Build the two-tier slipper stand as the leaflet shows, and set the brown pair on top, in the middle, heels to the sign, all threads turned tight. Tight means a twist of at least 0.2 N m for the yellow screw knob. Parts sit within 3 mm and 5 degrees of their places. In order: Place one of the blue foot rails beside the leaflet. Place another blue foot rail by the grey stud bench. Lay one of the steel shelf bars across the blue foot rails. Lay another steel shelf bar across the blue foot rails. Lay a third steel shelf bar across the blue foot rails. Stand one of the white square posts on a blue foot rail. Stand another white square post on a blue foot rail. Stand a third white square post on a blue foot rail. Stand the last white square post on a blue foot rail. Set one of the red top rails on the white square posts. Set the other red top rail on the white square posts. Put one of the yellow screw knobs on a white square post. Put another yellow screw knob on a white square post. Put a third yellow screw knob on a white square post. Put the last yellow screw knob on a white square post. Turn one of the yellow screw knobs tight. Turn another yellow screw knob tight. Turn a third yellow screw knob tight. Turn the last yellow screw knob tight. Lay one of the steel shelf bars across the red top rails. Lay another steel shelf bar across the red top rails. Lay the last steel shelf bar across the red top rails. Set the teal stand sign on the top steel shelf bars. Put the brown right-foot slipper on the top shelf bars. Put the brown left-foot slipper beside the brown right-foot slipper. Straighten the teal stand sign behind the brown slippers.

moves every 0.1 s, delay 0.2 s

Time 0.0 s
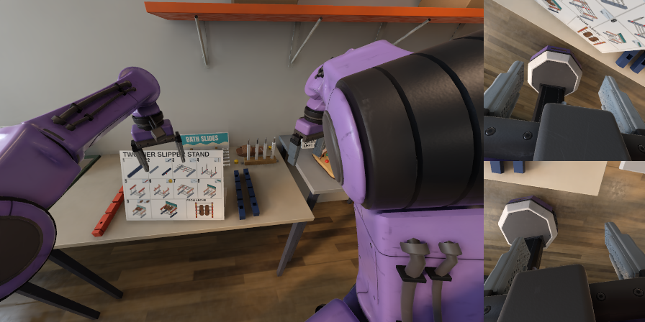C537 R548577353500600500590500543094e525512273 L438579348500600500590500543094e435537266 E474537

hold
R500499500
R500497500
R500494500e500494500 L500501500e499493499
R500491500e500490500 Le499487498
R500488500e499486500 Le499482497
R500485499e500485500 Le499481498
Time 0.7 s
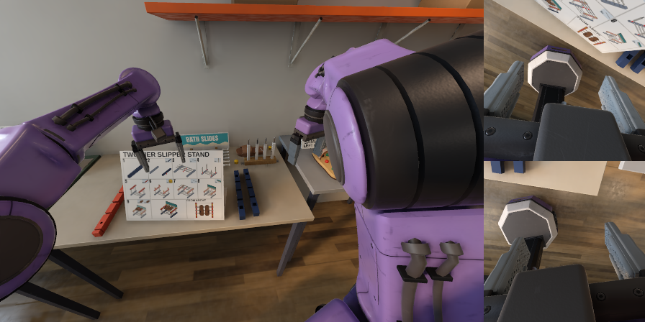C537 R548577353500600500590500543094e525512273 L438580348500600500590500543094e435537265 E474537

R500482500e500482500 Le499479498
R500480500e500480500 Le499477498
R500478500e500477500 Le499475499
R500476500e500476500 Le499474499
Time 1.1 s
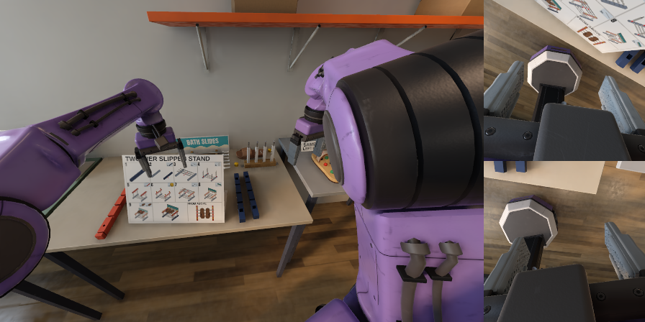C537 R548577354500600500590500543094e525512273 L438586349500600500590500543094e435536265 E474537

R500474500e500474500 Le499474500
R500473500e500474500 Le499474500
R500473499e500473500 Le499475501
R500473499e500473499 Le499476502
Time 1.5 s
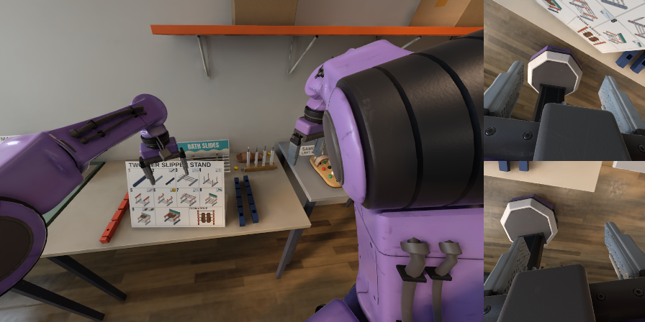C537 R548577354500600500590500543094e525512273 L438595349500600500590500543094e435536265 E474537

R500472500e500473499 Le499476502
R500473500e500473500 Le499477502
R500474500e500474500 Le500478503
R500476500e500475500 Le500479503
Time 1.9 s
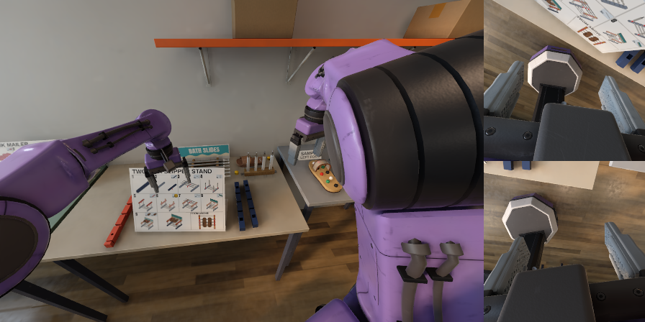C537 R548577354500600500590500543094e525512273 L438604349500600500590500543094e434537265 E474537

R500478500e500477500 Le500481503
R500480500e500479500 Le500483503
R500482500e500482500 L500499499e500486503
R499485500e500485500 Le500488502
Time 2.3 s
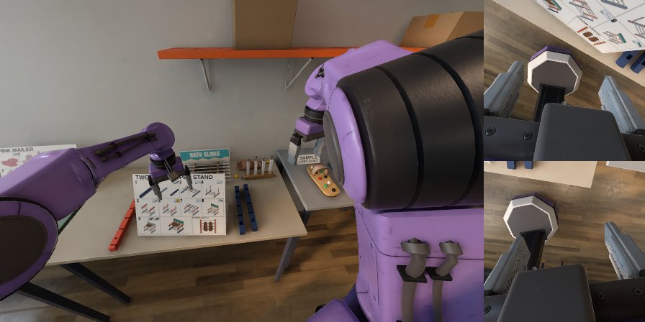C537 R548577353500600500590500543094e525513273 L438613349500600500590500543094e434540267 E474537

R499488500e500488500
R500491500e500492500 L500499500
R500494500e500495500
hold
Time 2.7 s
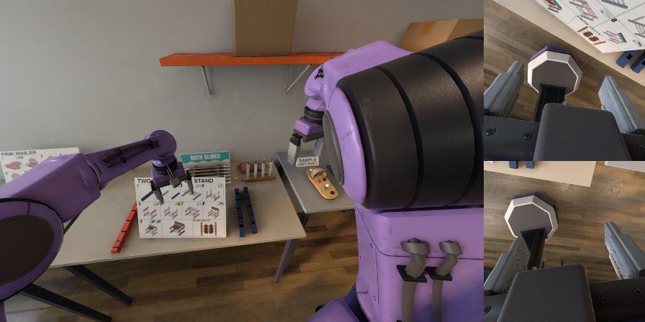C537 R548577354500600500590500543094e525512273 L438617348500600500590500543094e434540267 E474537

hold
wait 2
L497500498
L490501493498498500500e491497497
L480503485497496500500e483494494
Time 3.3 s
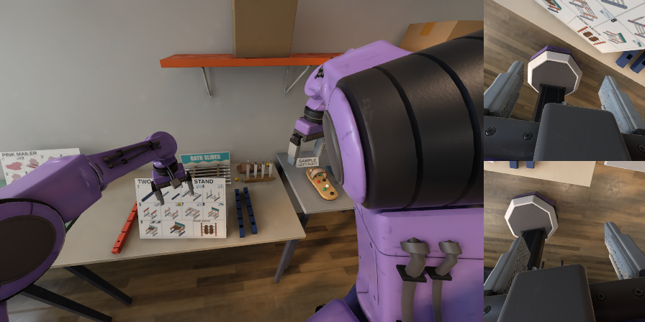C537 R548577354500600500590500543094e525512273 L438617348500600500590500543094e434540267 E474537

L469504475495495500500e472491490
L461506465493494500500e464489485
L457507456492494500500e456489480
L458507449491495500500e450490474
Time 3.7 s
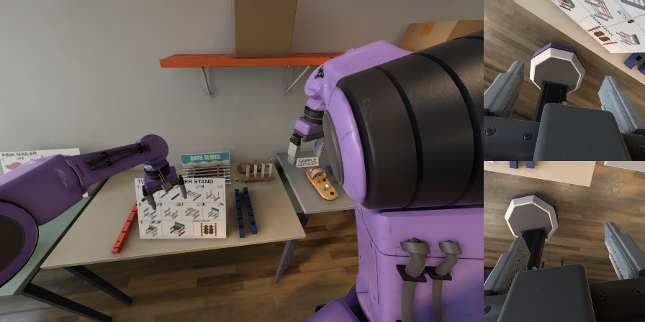C537 R548577354500600500590500543094e525512273 L429619341500600495588503548094e426537264 E474537

L462506444492496499500e445491467
L467505441494498499500e443493461
L474503441496500499500e443497455
R500500499 L481501444499502499500e445502451
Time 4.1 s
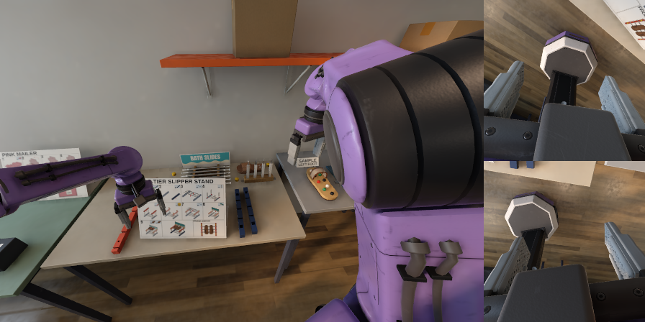C537 R548577354500600500590500543094e525512273 L414622320501599486585507552094e408534254 E474537

L488499449502504499500e449507449
L493497455504505500500e455511449
L497495462506506500500e461514452
L499494469508505500500e468515456
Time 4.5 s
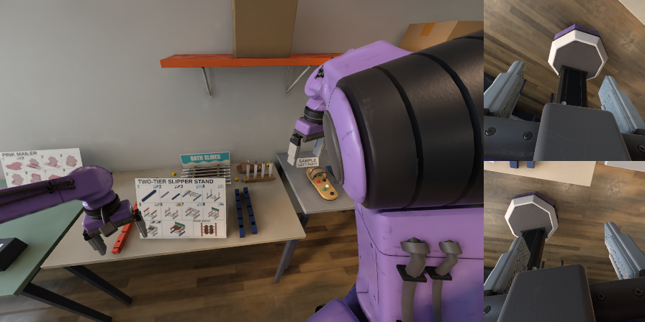C537 R548577354500600500590500543094e525512273 L410621305502599488587505549094e390535237 E474537

L501494476508504501500e475514463
L502494483507503501500e482512471
L502495489505502501500e488510480
L501497494503502500500
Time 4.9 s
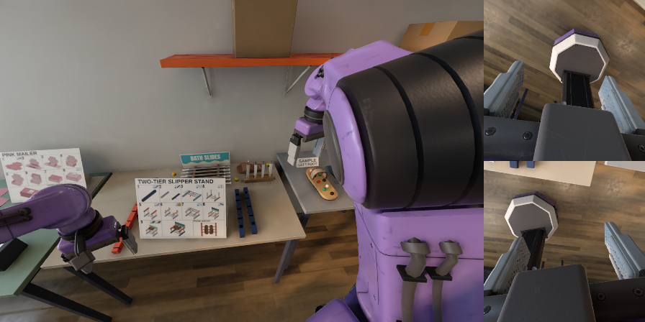C537 R548577354500600500590500543094e525512274 L410620296500600497590501545094e381540223 E474537

hold
hold
hold
hold
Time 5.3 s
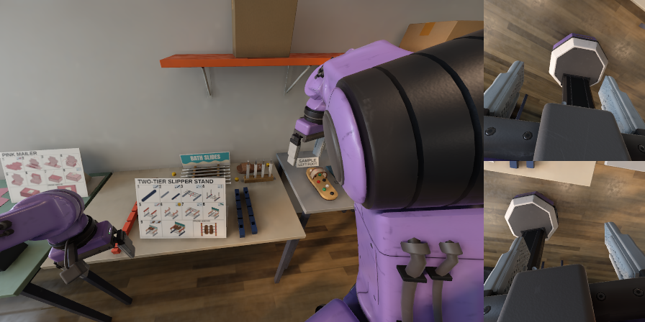C537 R548577353500600500590500543094e525512273 L410619294500600500590500543094e379542220 E474537

R500501499
R500504498498498500500
R499510497495496500500
R498517495492493500500e509499509
R496524492489490500500e513498512
R495529489487487500500e517498515
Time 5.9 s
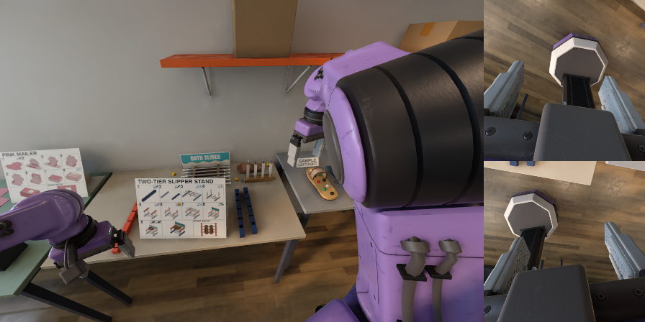C537 R548579353500600497589501546094e526512275 L410619294500600500590500543094e379542220 E474537

R494533486485484500500e519499519
R493536483483481501500e523500522
R491537480481478502500e526502525
R489538478480475504500e530504527
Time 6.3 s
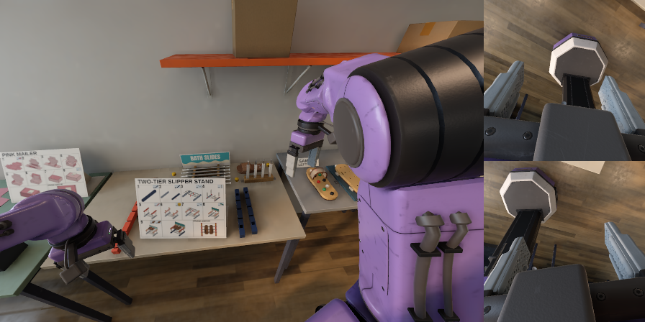C537 R545591348502598478579511561094e532512281 L410619294500600500590500543094e379542220 E474537

R487538477480471505500e533506529
R485536476481468507500e537509531
R483533477482465509500e540512531
R481528479484462512500e543516531
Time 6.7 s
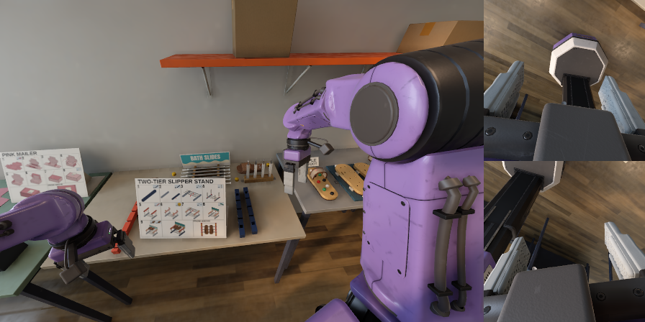C537 R542603341507591460559529576094e543514291 L410619294500600500590500543094e379542220 E474537

R480524482487460514500e545520531
R478519487490459517500e548524529
R477514493494459519500e550529528
R476508500499459521500e553534524
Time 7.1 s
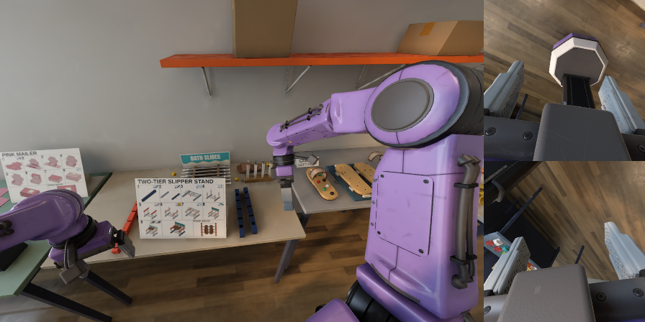C537 R534613334517584448509551586094e558520301 L410619294500600500590500543094e379542220 E474537

R476502508505461523500e554538520
R475496515510464525500e555543517
R476490520513470526500e554548513
R478489521514479525500e552555510
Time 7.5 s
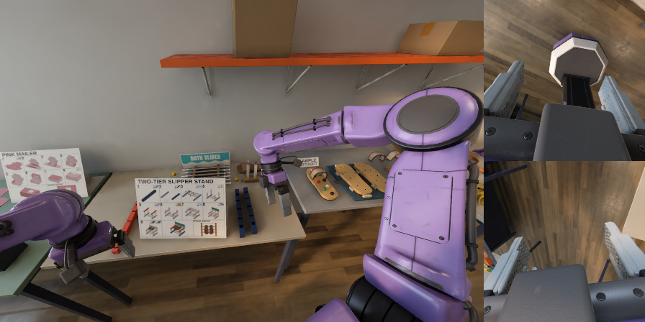C537 R527615335519588457462547579094e576532309 L410619294500600500590500543094e379542220 E474537

R483491517512492524500e549561506
R488497510507505522500e545564502
R495503501500518519500e541564496
R502508494494527515500e537560489
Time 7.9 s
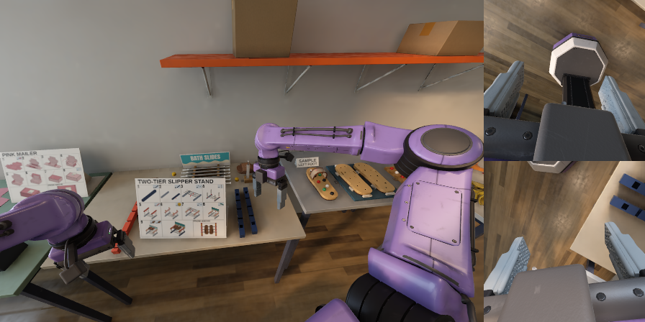C537 R520612341499596473434520573094e593552312 L410619294500600500590500543094e379542220 E474537

R510510492490532510500e534553482
R518510493488535507500e532543475
R527509495487537504500e532534468
R534507496488538501500
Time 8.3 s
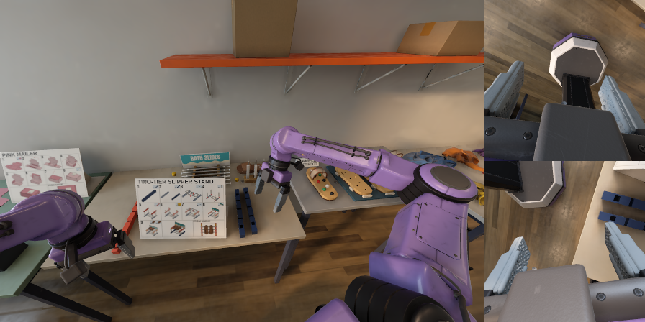C537 R521615340475593472457515589094e605571307 L410619294500600500590500543094e378542220 E474537

R540505498490539498500e527520459
R545503498491538495500e525508457 Le501498501
R548502498492537492500e522498456 Le501498500
R552500498493537489500e519488455
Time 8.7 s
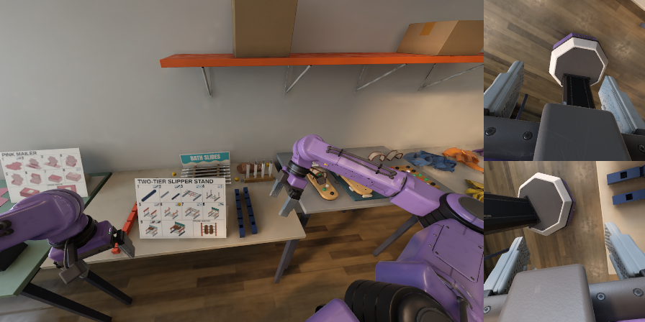C537 R532617339461589475500527596094e615579293 L410619294500600500590500543094e379542220 E474537

R554496497495537486500e516479455 Le500501500
R549493496497533486500e511476460
R545492495497529485500e507472465
R541489495498527485500e503470469
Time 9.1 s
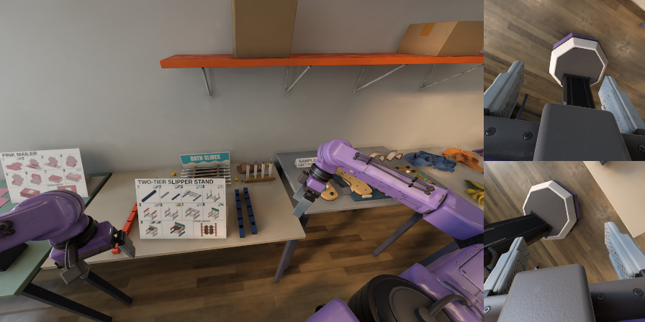C537 R550617338463592485543531585094e621574278 L410619294500600500590500543094e379542220 E474537

R536488495499524485500e500468473
R531487495500521485500e498470477
R527487495501518485500e495469482
R523487496501516486500e494471485
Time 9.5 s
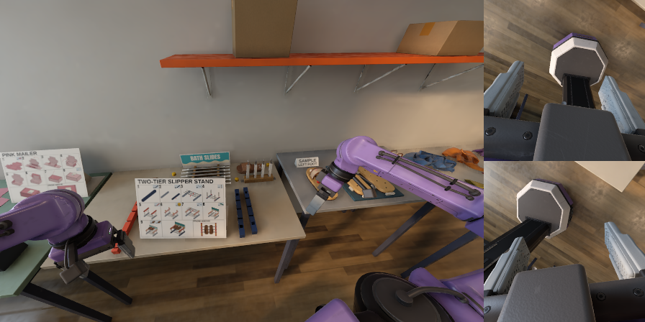C537 R564613336476597493572523565094e621563268 L410619294500600500590500543094e379542220 E474537

R518488497502513488500e493473488
R514489497502511490500e492477491
R511491497501509491500e493480493
R508493498501507493500e494484495
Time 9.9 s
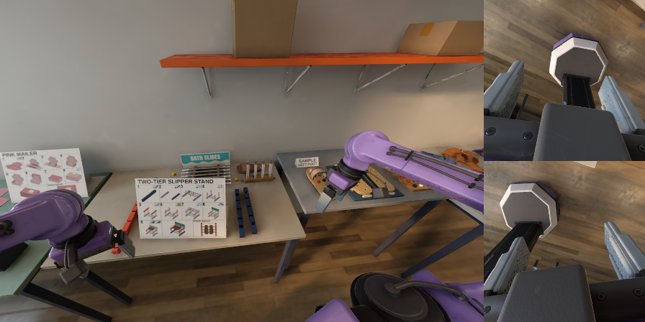C537 R572609335492600499587507549094e619554263 L410619294500600500590500543094e379542220 E474537

R506494499501504495500
R504496500501503497500
R502498500500501498500
hold
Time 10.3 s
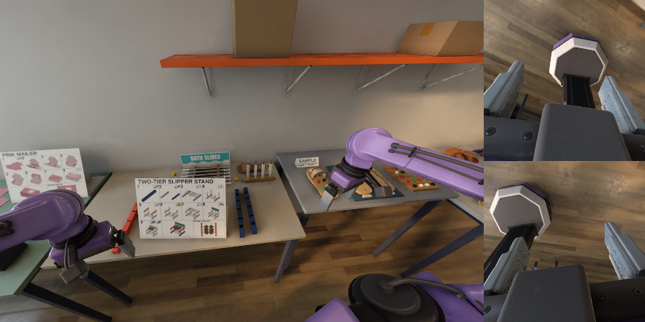C537 R574607334499600500590501544094e618550262 L410619294500600500590500543094e379542220 E474537

R500500500
hold
hold
Le497505500
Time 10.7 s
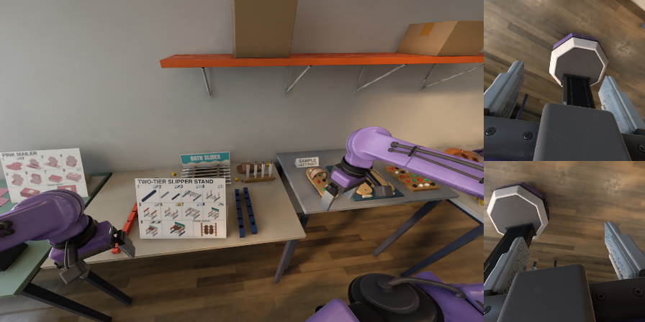C537 R574606334500600500590500543094e617549262 L410619294500600500590500543094e379542220 E474537

Le492515500
Le488523500
L500500500e486528500
Le487528500
hold
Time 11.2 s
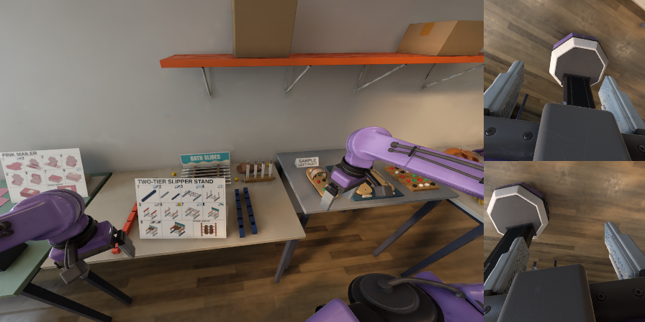C537 R574606334500600500590500543094e617549262 L410619294500600500590500543094e375548220 E474537

hold
L500500500
hold
hold
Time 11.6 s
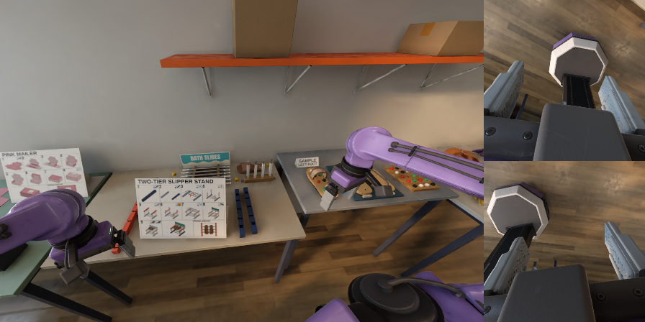C537 R574606334500600500590500543094e617549262 L410619294500600500590500543094e373553220 E474537

hold
B500500496
B500500482
B500500464
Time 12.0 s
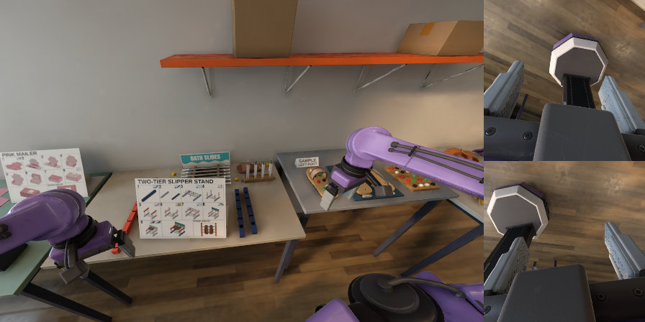C537 R574606334500600500590500543094e617549263 L410619294500600500590500543094e374553219 E474537

R502500499 L502499501 B500500453
B500500455
B500500468
L499500499 B501500487
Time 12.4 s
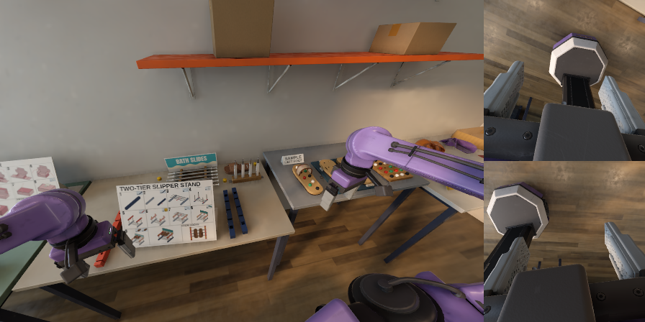C537 R574606334500600500590500543094e616549263 L410619295500600500590500543094e373552218 E474537

R497499500 L497501498 B507500500
B517500503
B528500501
B537500500
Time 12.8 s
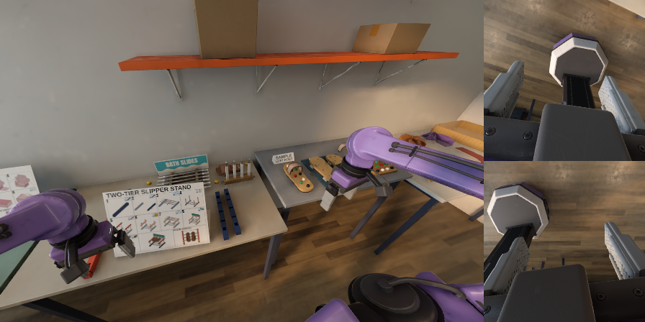C537 R574606334500600500590500543094e617550264 L410618295500600500590500543094e373553222 E474537

B546500500
B554500499
B560500499
B564500499
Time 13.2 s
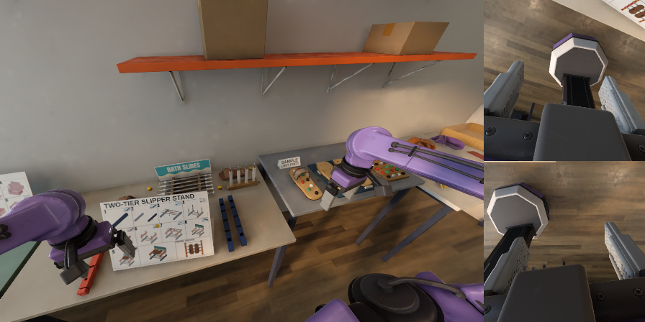C537 R574606334500600500590500543094e617549262 L410619294500600500590500543094e373553220 E474537

B567500499
B568500499
B568500499
B565500500
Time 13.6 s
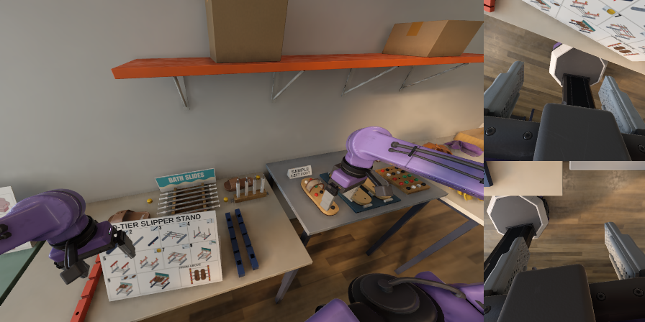C537 R574606334500600500590500543094e617549262 L410619294500600500590500543094e373552220 E474537

B561500500
B556500499
B549500499
B540500500
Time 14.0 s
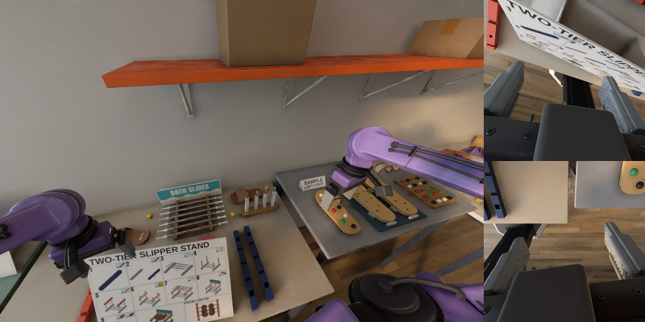C537 R574606334500600500590500543094e618549261 L410619294500600500590500543094e374552219 E474537

B530500500
B520500500
B510500500
B503500497
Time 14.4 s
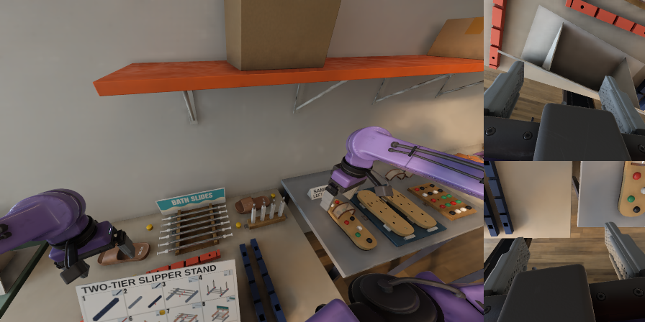C537 R575606334500600499590500543094e618549261 L411619294500600500590500543094e374552219 E474537

B500500490
B499500480
L501500501 B500500470
R501501501 L501500502 B500500461
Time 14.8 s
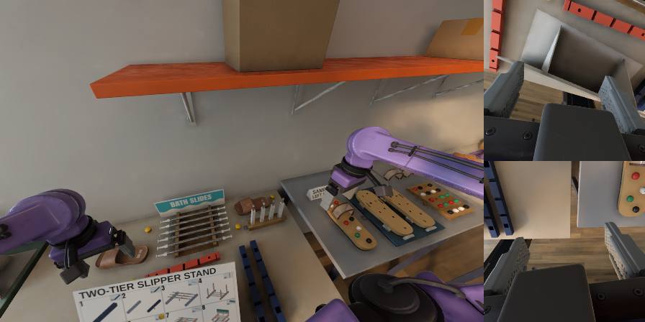C537 R574606334500600500590500543094e617549263 L410619295500600500590500543094e373553220 E474537

B500500453
B500500446
B500500439
R501499499 B500500433
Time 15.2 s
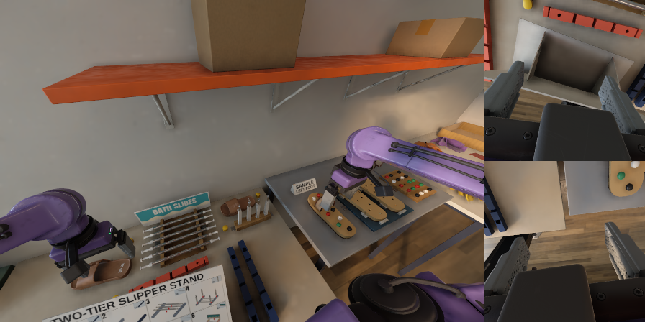C537 R575606334500600500590500543094e616549264 L411619295500600500590500543094e373552217 E474537

B500500428
L501500501 B500500424
R501500499 B500500421
R501500499 B500500419
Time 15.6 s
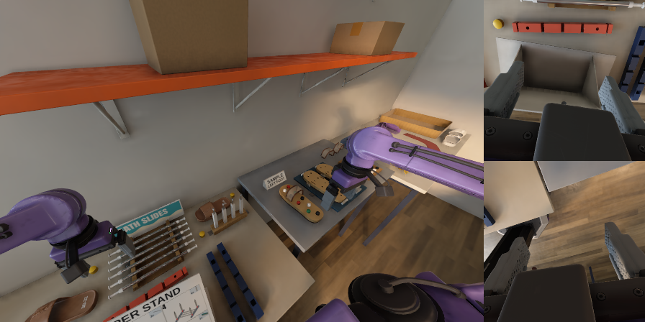C537 R575606334500600500590500543094e617549262 L411619295500600500590500543094e374552220 E474537

B500500418
B500500418
B500500419
B500500422
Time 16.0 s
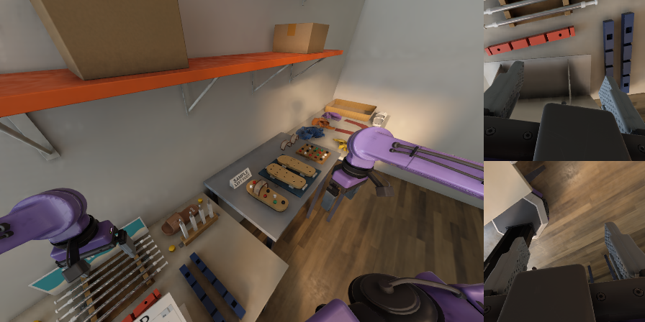C537 R575606334500600500590500543094e617549261 L411619295500600500590500543094e373552220 E474537

B500500425
B500500430
B500500436
L499500499 B500500443
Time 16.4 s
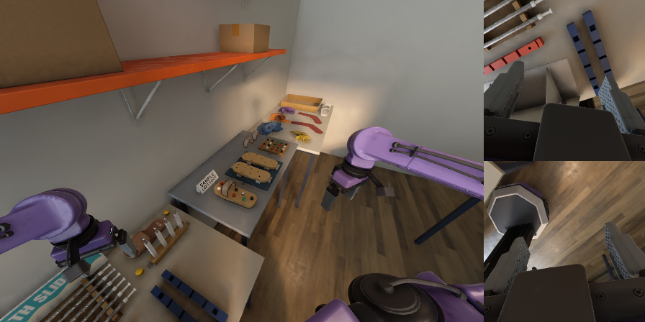C537 R575606334500600500590500543094e617549261 L411619295500600500590500543094e373552220 E474537

R499500500 B500500450
B500500458
B500500466
R499499500 B500500475
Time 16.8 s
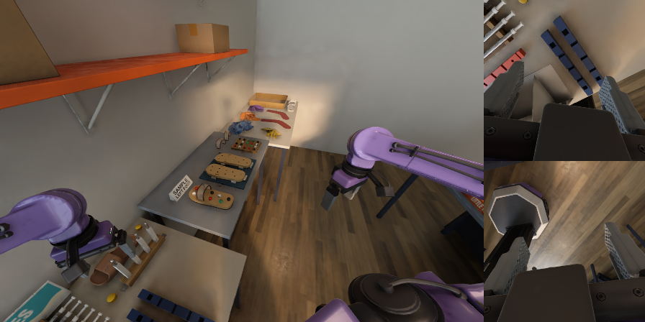C537 R575606334500600500590500543094e617549261 L411619295500600500590500543094e373552220 E474537

L499500499 B500500484
R498500501
R498500500
hold
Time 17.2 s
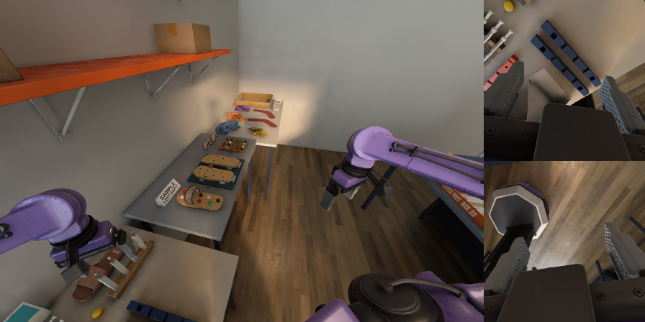C537 R574606334500600500590500543094e617549262 L410619294500600500590500543094e373552220 E474537

hold
hold
hold
L502509494499496499460
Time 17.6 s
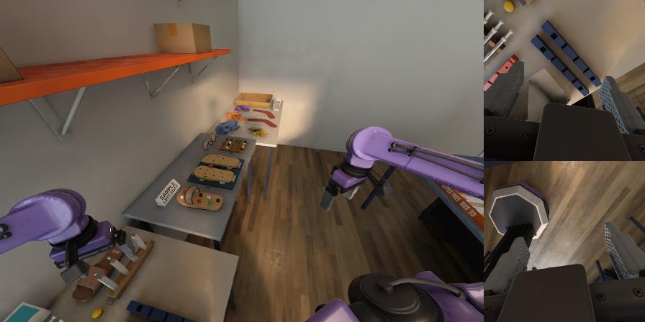C537 R574606334500600500590500543094e617549262 L410619294500600500590500543094e373552220 E474537

L505520488498492499460
L508533481496487498463
L510542476495483497500
L513548473494480496500e494517498
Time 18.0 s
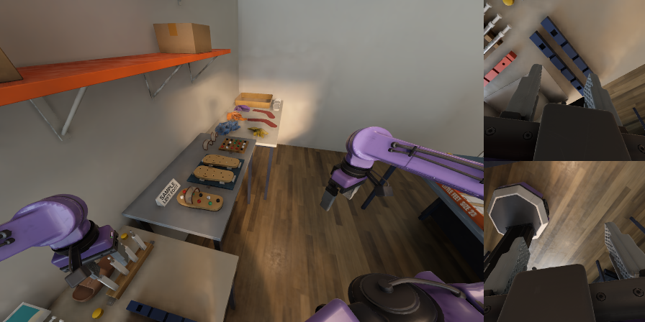C537 R574606334500600500590500543094e617549262 L412624291501600498587500550053e373554219 E474537

L514551471494479495500e493520496
L514552471495479495500e493522496
L514553471495479495500e494522497
L515553472495479495500e494522497
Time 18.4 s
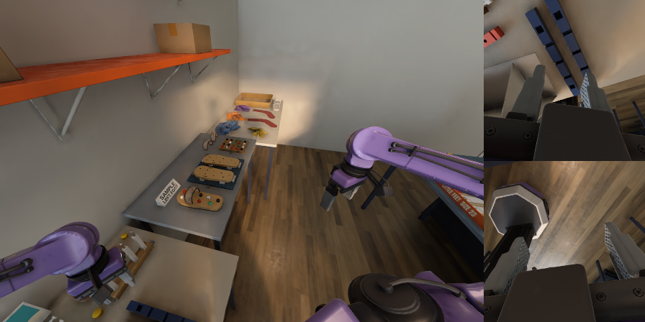C537 R574606334500600500590500543094e617549262 L416642282508599492572500569046e371560218 E474537

L515553473496479494500
L515553474496479494500
L515553475497479493500
L516554476497478493500e497526499
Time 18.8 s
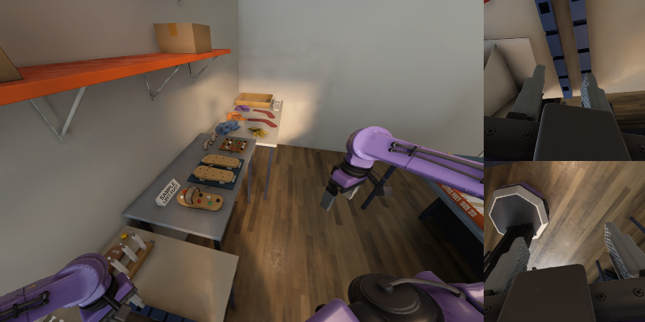C537 R574606334500600500590500543094e617549262 L421660273516598490553500585046e369567218 E474537

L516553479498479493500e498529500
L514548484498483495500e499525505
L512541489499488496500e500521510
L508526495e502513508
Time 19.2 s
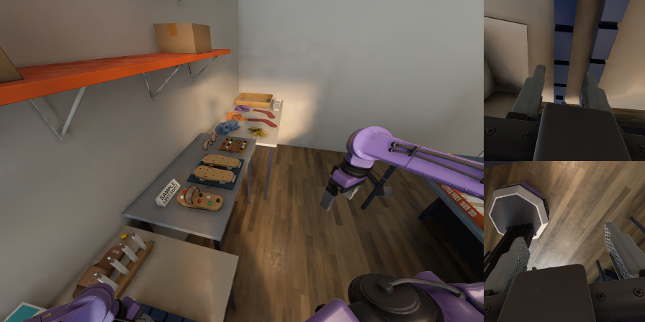C537 R574606334500600500590500543094e617549262 L427678265526596491530500595046e368576218 E474537

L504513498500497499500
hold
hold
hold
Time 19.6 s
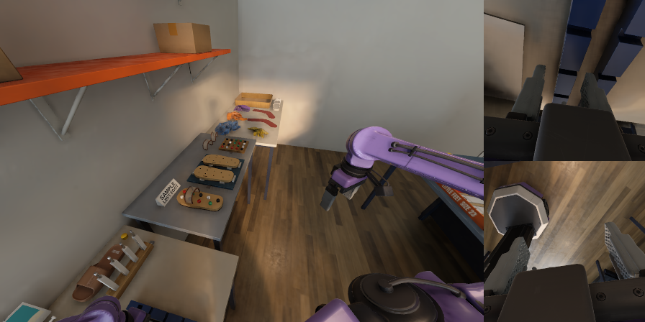C537 R574606334500600500590500543094e617549262 L429685264529595492525500597046e368579220 E474537

L501509503
L503518506
L504524505
L505523503
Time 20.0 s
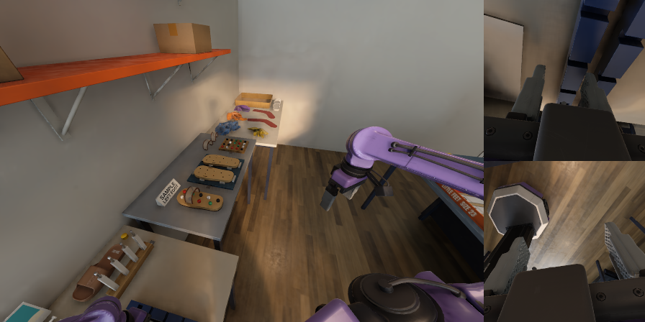C537 R574606334500600500590500543094e617549262 L429688265529595492525500597046e369580223 E474537

L504522496
hold
L500503499
hold
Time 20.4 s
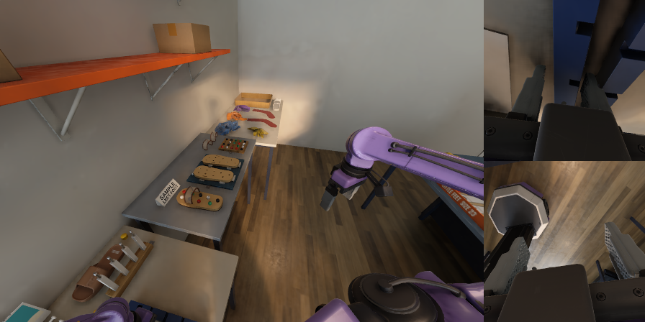C537 R574606334500600500590500543094e617549262 L430694265529595493525500597046e370583227 E474537

hold
hold
hold
L499492500e498497494
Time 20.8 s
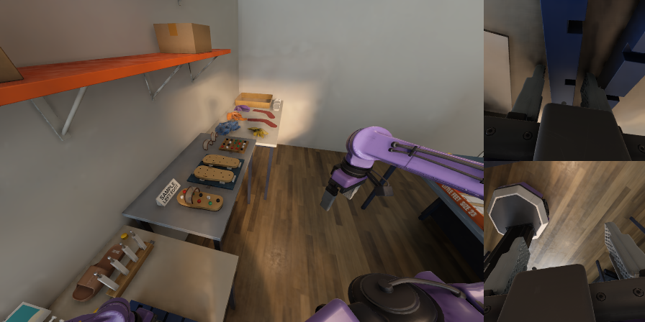C537 R574606334500600500590500543094e617549262 L430694265529596493525500597046e370583227 E474537

L499485500e497494491
L500479500e496491488
L500479500
L501485500
